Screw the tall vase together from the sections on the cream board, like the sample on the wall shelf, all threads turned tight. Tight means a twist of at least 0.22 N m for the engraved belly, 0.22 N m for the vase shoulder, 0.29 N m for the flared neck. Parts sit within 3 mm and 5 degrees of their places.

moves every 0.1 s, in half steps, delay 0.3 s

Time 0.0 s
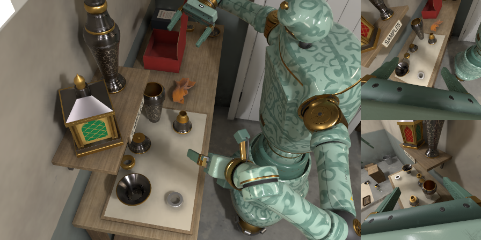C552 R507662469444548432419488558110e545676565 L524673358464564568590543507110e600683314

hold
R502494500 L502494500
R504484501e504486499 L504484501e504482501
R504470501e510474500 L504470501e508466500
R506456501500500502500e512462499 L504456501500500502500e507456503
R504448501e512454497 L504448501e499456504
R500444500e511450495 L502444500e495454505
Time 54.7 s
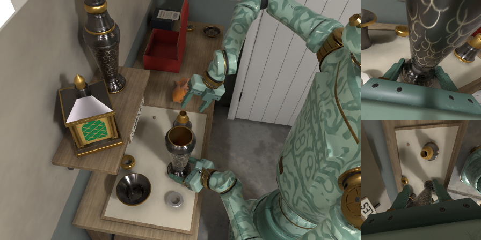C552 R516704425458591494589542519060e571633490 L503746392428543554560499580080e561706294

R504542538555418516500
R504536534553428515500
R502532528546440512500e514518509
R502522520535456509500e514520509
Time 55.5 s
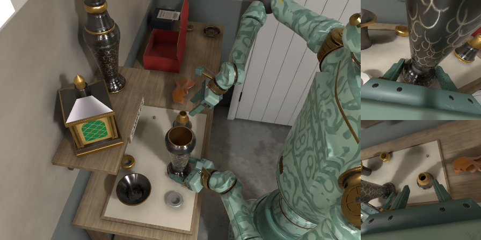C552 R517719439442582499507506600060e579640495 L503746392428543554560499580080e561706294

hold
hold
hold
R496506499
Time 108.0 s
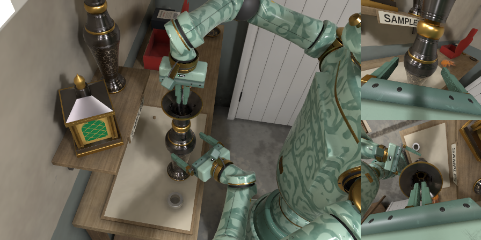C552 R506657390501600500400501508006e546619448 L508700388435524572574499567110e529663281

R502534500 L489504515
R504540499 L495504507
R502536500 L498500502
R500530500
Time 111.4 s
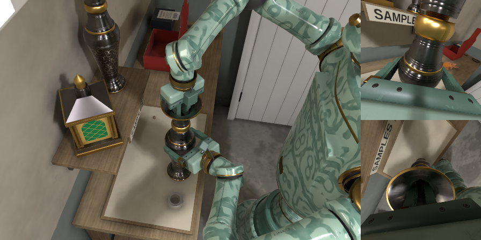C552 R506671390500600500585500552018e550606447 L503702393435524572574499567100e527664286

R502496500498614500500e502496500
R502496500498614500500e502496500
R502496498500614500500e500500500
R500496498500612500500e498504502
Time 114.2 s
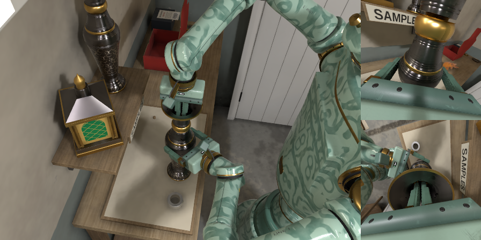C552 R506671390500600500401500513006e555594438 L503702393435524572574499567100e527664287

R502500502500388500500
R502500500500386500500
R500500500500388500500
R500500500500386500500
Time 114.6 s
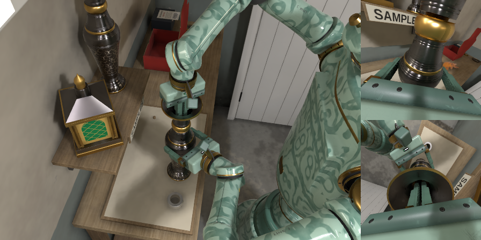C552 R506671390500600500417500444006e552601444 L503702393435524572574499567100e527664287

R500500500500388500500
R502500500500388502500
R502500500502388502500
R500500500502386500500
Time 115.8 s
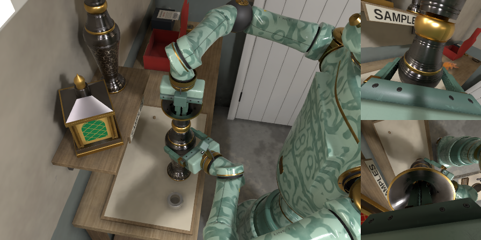C552 R506671390500600500600500495006e545627450 L503702393435524572574499567100e527664287

R502500500500386502500
R500500500500386500500e495526489
R500500498500386500500e499516494
R500500500500386500500e500506498
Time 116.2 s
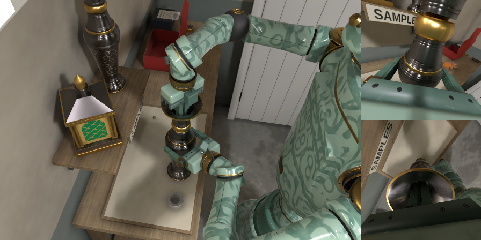C552 R506671391500600500563500577006e544637449 L503702393435524572574499567100e527664287

R502500500500386500500e500500500
R500500500500386500500e500498500
R500498500500388500500e500498498
R500498500500388500500e503498503
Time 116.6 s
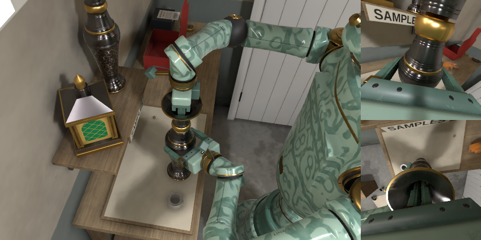C552 R506671390501600500485500599006e543639448 L503702393435524572574499567100e527664287

R502500500498386500500e500498502
R502500500498386500500e500502502
R500500500500396500500
R500498500500412500517
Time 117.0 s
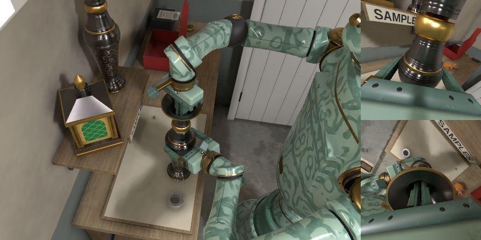C552 R506671390501600500423500564006e543638448 L503702393435524572574499567100e527664287

R502500500500446500500
R502500500
R502500498500500500500
hold
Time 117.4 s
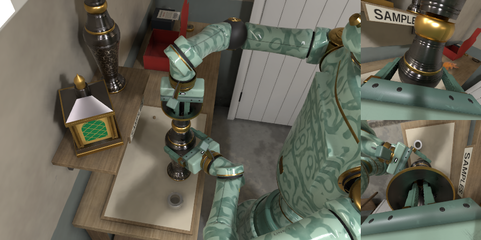C552 R506671391500600500400500497017e543641447 L503702393435524572574499567100e527664287

R502500498500506500500
R502500498500512500500
R502500500500538500500
R500500500500570500500
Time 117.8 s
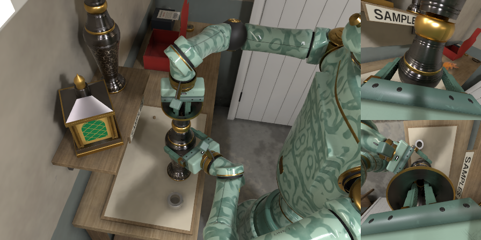C552 R506671391500600501400500498018e543641447 L503702393435523572574499567100e527664286

R500500500500594500500
R500498498500608500500
R500498498500612500500
R500498498500614500500
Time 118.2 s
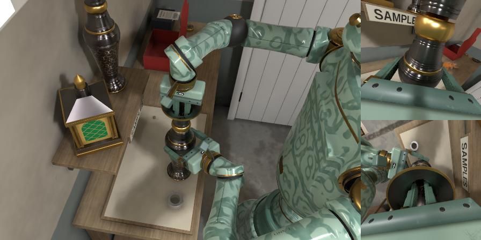C552 R506671391500600500409500542018e544637448 L503702393435524572574499567100e527664287

R500498500500614500500
R500498500500614500500
R500498500500612500500
R500498500500612500500
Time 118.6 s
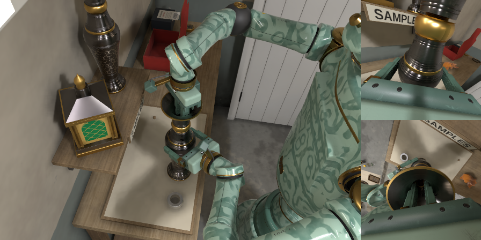C552 R506672390501600500470500595018e545628450 L503702393435524572574499567100e527664287

R498498500502612500500
R498496500502614500500
R500496500500614500500
R500496500500614500500
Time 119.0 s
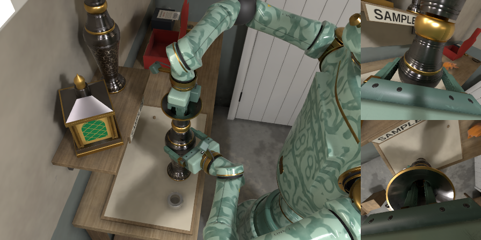C552 R506672390500600500549500587018e547619450 L503702393435524572574499567100e527664287

R500496500500614500500
R500496500500614500500e514452482
R500496500500612500500
R500496500500614500500
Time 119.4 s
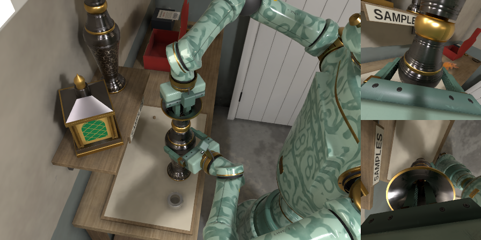C552 R506672390500600500598500521018e549611448 L503702393435523572574499567100e527664287

R500496500500612500500e511472485
R502496500500614500500e505488493
R502496500500614498500e502496498
R502496500500614498500e500500500
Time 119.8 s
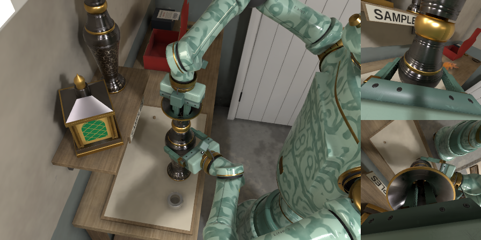C552 R506672390500600500587500450018e551604445 L503702393435523572574499567100e527664287

R502496500500614500500e500500500
R502496500498612500500e502496500
R502496500498614500500e502496500
R502496498498614500500e500500502
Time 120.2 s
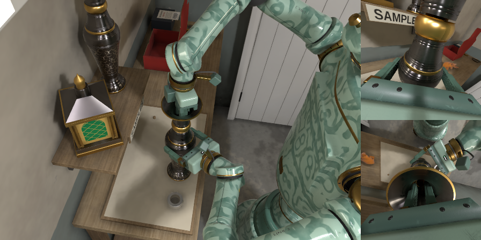C552 R506672391500600501511501401018e552602444 L503702393435523572574499567100e527664286

R502496498498614500500e498502500
R502496498498612500500e500500502
R502496498498614500500
R502496498498612500500
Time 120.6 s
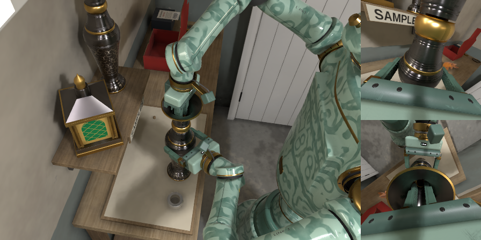C552 R506672391500600501434501425018e552602444 L503702393435523572574499567100e527664286

R501496496498602500500
R501496496498586500500
R502496498498552502500
hold
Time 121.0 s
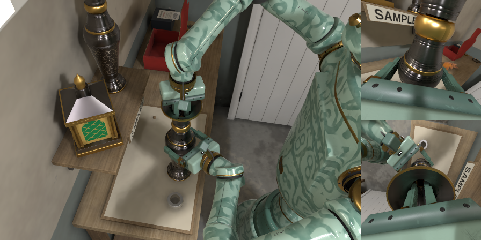C552 R506672391501600501401501486018e553599442 L503702393435523572574499567100e527664286

hold
R500496498500500500500 L500500502
hold
hold
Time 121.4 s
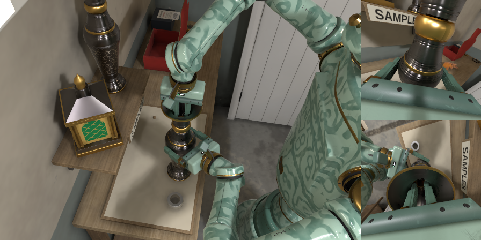C552 R506672391500600500402500518018e555595439 L503702393435523572574499567100e527664286

R502496498498498500491
hold
hold
hold
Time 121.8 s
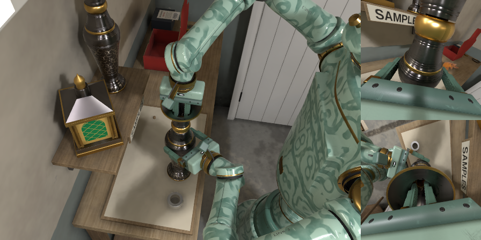C552 R506672390501600500402501518008e555595439 L503702393435523572574499567100e527664286

R500500502502496500500
R500500502502478500500
R502500500500452500500
R500500500500422500500
R500500502500400502500
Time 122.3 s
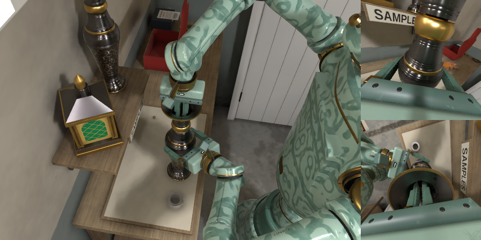C552 R506672390501600500401501515009e554596439 L503702393435523572574500567100e527664287

R500500502500390500500
R502500502500388500500
R500500500500388500500
R500500500500388500500
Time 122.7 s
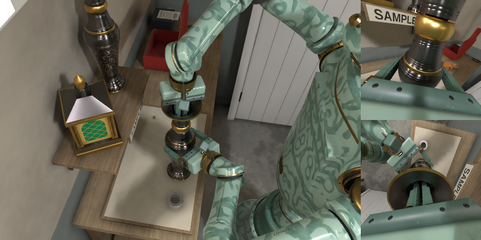C552 R506672390500600500410500456009e551603444 L503702393435524572574500567100e527664287

R500500500500388500500
R502500500500388500500
R502500500500388500500
R500500502500388500500
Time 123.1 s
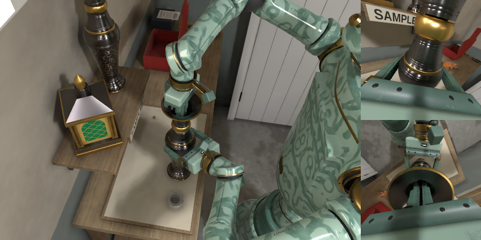C552 R506672390500600500471500404009e549611448 L503702393435524572574500567100e527664287

R500500502500388500500
R502502500500386502500
R502502500500386502500
R502500500502388500500
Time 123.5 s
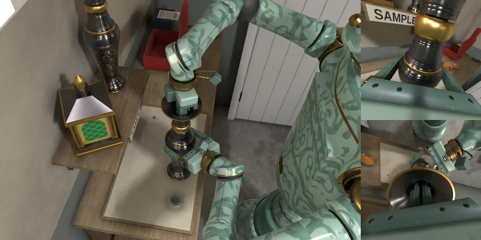C552 R506672390500600500541500409009e547618450 L503702393435524572574500567100e527664287

R502500500502388500500
R502500498500390500500
R500500500500390500500
R500500500500388500500e493546489
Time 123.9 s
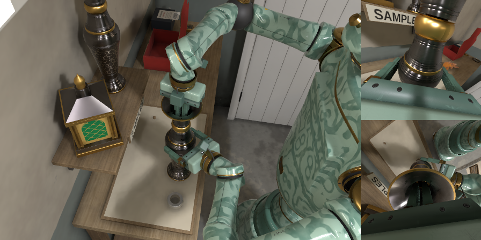C552 R506672391500600500598500479009e545628450 L503702393435524572574500567100e527664287

R502502500500386500500
R502502500500388500500
R502500500500388500500e499514496
R500498500500388500500e500498500
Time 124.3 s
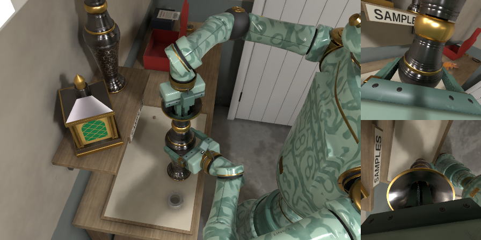C552 R506672390500600500587500548009e544635449 L503702393435524572574500567100e527664287

R500498500500388500500e500494500
R500500500500388500500e500494500
R500500500498388500500e500496502
R500498500498386500500e500504500
